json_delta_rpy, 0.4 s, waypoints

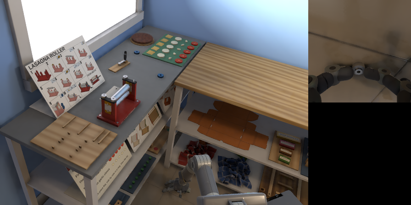R 672 -151 10, 24 -8 -97, 54 84 7, 17, tips 0 -23 158, 30 110 168, 0 17 160, -30 100 174. Base. Camera -405 658 1870, 71 -35 -62, -38 -92 8

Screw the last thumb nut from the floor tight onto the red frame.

{"arm": {"position": {"x": -19.4, "y": 21.0, "z": -2.6}, "rotation": {"roll": -0.6, "pitch": 0.5, "yaw": 0.3}, "grip": 0.01, "thumb": {"thumb_x": 0.0, "thumb_y": 3.1, "thumb_z": -1.2}, "index": {"index_x": 0.0, "index_y": -5.6, "index_z": 3.8}, "middle": {"middle_x": 0.0, "middle_y": -4.2, "middle_z": -1.7}, "ring": {"ring_x": 0.0, "ring_y": 0.6, "ring_z": -0.1}}}
